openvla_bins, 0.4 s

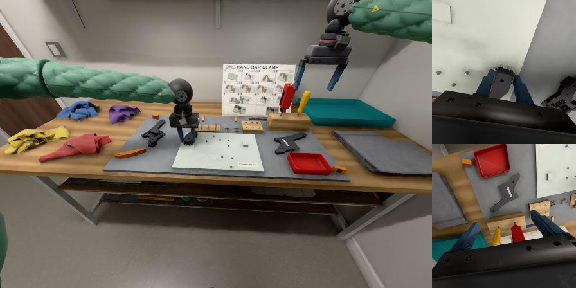R 352 -209 520, 0 78 63, -100 -3 4, 110. L -125 -22 641, 0 77 63, -100 -3 4, 42. Base. Head 3 38. Camera 435, 0 -78 -63

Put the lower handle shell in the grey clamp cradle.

128 128 128 128 128 128 255 128 119 121 128 128 128 96 128 128 128 128 128
